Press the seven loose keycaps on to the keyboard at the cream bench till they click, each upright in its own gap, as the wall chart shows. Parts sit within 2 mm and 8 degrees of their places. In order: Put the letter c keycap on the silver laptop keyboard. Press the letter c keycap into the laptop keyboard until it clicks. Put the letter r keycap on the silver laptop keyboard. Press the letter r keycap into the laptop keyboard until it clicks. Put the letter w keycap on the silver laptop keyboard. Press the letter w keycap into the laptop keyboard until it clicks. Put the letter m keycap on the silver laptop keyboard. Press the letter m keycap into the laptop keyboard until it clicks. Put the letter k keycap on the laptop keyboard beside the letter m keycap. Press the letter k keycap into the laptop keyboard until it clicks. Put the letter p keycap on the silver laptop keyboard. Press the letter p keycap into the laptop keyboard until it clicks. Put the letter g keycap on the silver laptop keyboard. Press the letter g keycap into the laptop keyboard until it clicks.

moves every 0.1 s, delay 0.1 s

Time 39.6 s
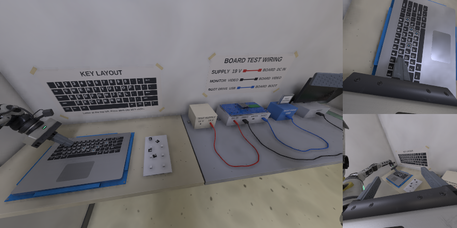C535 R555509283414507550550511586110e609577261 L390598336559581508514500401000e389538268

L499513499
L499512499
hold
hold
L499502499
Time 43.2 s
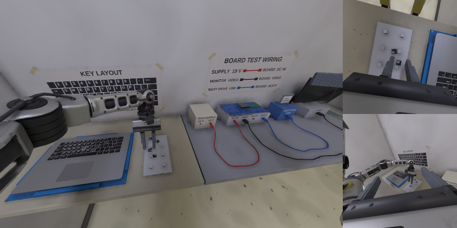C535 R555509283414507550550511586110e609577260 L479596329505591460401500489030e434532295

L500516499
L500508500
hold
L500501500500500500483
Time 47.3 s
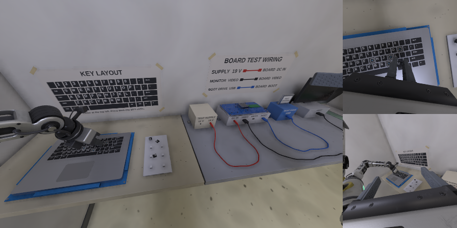C535 R555509283414507550550511586110e609577260 L422593332507591540599500485015e380519254

L482505500500477501500
L487507500500482500500
L491508500500488500500
L495506499500494500500
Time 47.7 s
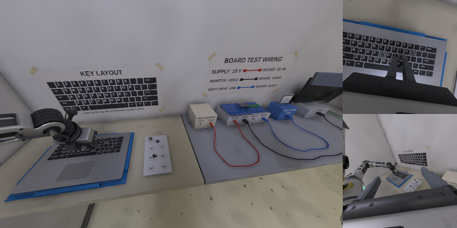C535 R555509283414507550550511586110e609577260 L416596332495591541599500512015e380520254

L499502500500498500500
hold
hold
hold
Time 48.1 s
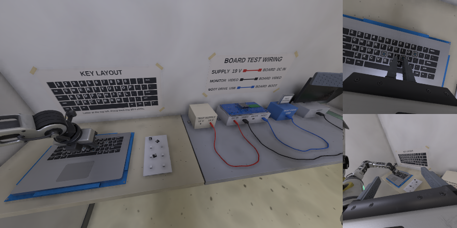C535 R555509283414507550550511586110e609577260 L416596332494591540599500514015e380520255

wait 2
L500504500
L500507500
L500507500
L500504500500500500506
hold
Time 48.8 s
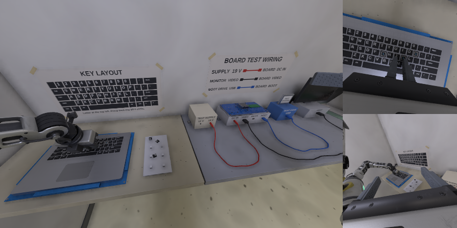C535 R555509283414507550550511586110e609577260 L416598332494591540599500514015e381521255

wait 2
L500500500
L500497500
L500495500
L500496500
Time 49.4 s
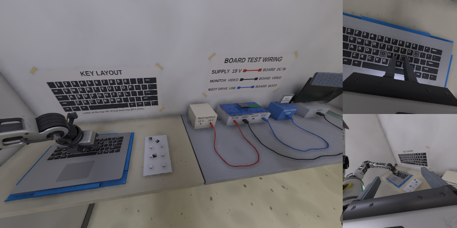C535 R555509283414507550550511586110e609577260 L416598332494591540599500514021e380521255

hold
hold
L500500500500500500479
hold
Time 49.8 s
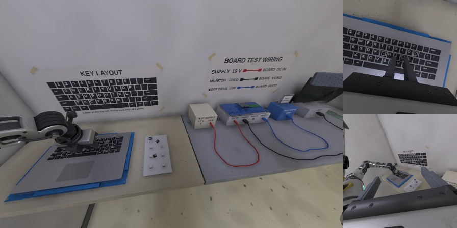C535 R555509283414507550550511586110e609577260 L416597332494591540599500514016e380521255

hold
hold
hold
L500504500
L500508499
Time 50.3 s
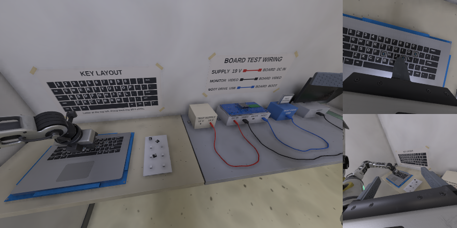C535 R555509283414507550550511586110e609577260 L416598332494591541599500514000e380521255

L500511499
L500512498
L500512498
hold
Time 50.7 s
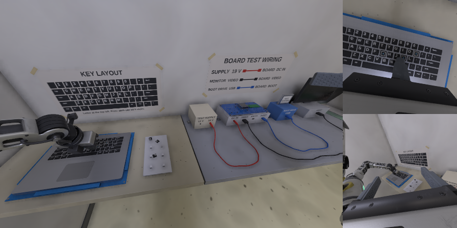C535 R555509283414507550550511586110e609577261 L416599332494591542599500513000e380522255

hold
hold
L500502499e501495501
L501493499
L507486501500499500500
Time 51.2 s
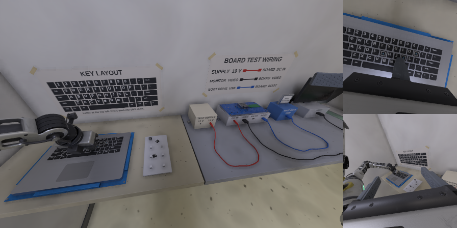C535 R555509283414507550550511586110e609577260 L416598332494591540599500514000e381520255

L515483504503499500530
L527486508506499501500
L538489511509498501500
L548492513510498502500
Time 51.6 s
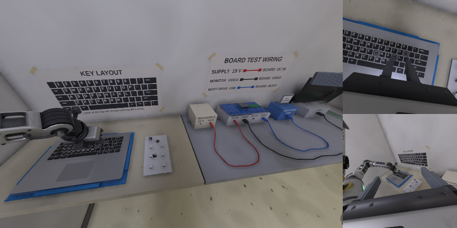C535 R555509283414507550550511586110e609576260 L427592335492588548599500516030e384519260

L553495515511498502500e528498538
L555498515512497502500e534500541
L555499515513497502500
L555501515513498502500
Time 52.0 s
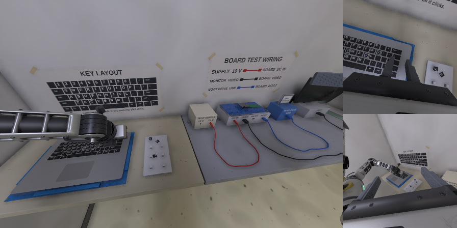C535 R555509283414507550550511586110e609577260 L450590341488578562598500519030e397520277

L554503515512498502500e547513536
L549505513511497502500e548513531
L543507512510498502500e544514524
L532509509507499502500
